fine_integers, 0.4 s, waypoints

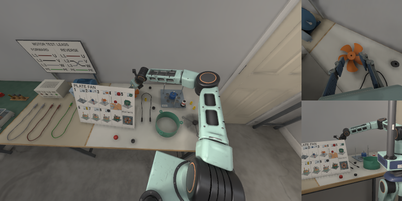R 537 497 88, 26 50 -83, 89 -46 0, 56. Base. Camera -8 159 710, 59 19 -79, 30 -95 0
53661,49715,8809,-23405,-14227,-7167,5645,0,0,0

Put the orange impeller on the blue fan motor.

54585,52442,5061,-23457,-13903,-7336,5645,0,-2,-1
